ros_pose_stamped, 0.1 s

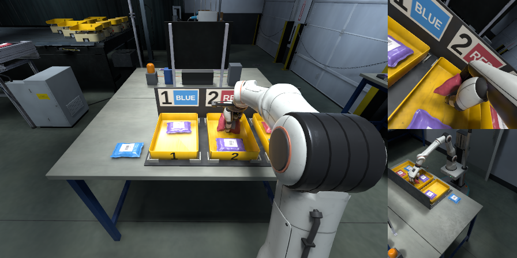R 718 -16 45, 0 -1 -100, 100 0 0, 2, tips 22 47 178, 23 78 179, 9 61 101, -14 58 91, -30 56 82. Base. Head 0 38. Camera 28 156 568, 79 0 -62, 0 -100 0
pose: {position: {x: 0.7176, y: -0.0158, z: 0.0445}, orientation: {x: 0.708, y: 0.707, z: -0.003, w: 0.006}}
gripper: {position: 0.0016}
thumb: {thumb_x: 0.0217, thumb_y: 0.0471, thumb_z: 0.1779}
index: {index_x: 0.0229, index_y: 0.0785, index_z: 0.1787}
middle: {middle_x: 0.0093, middle_y: 0.0615, middle_z: 0.1014}
ring: {ring_x: -0.0140, ring_y: 0.0577, ring_z: 0.0914}
little: {little_x: -0.0300, little_y: 0.0562, little_z: 0.0825}
base: {forward: 0.0000, left: 0.0000, turn_left: 0.000}
head: {pan: 0.001, tilt: 0.662}

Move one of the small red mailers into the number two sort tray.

pose: {position: {x: 0.7174, y: -0.0161, z: 0.0447}, orientation: {x: 0.708, y: 0.706, z: -0.003, w: 0.006}}
gripper: {position: 0.0000}
thumb: {thumb_x: 0.0212, thumb_y: 0.0456, thumb_z: 0.1774}
index: {index_x: 0.0224, index_y: 0.0840, index_z: 0.1793}
middle: {middle_x: 0.0093, middle_y: 0.0615, middle_z: 0.1038}
ring: {ring_x: -0.0140, ring_y: 0.0577, ring_z: 0.0920}
little: {little_x: -0.0298, little_y: 0.0562, little_z: 0.0830}
base: {forward: 0.0001, left: -0.0001, turn_left: 0.000}
head: {pan: 0.002, tilt: 0.664}
